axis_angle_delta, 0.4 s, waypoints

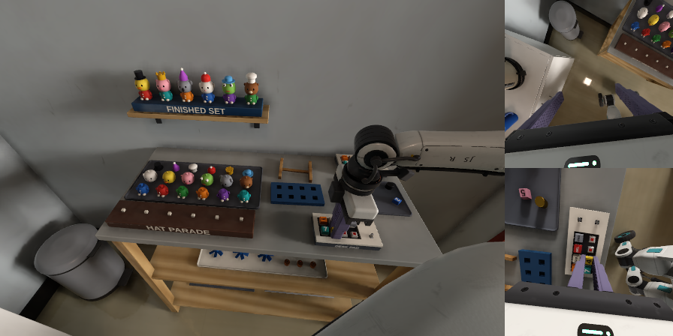R 303 -367 39, 0 -1 -100, -83 55 0, 17. L 507 303 311, 0 0 -100, 0 -100 0, 128. Base. Head -29 42. Camera 142 -39 518, 65 -36 -67, -48 -88 0

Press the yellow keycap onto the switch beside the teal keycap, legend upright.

right position: 0.0 0.0 0.0; rotation: 0.98 0.19 0.02 0.6; gripper: 3.2
left position: 0.1 -0.1 0.1; rotation: 0.74 0.65 -0.19 0.1
base: 0.0 0.0 0.0
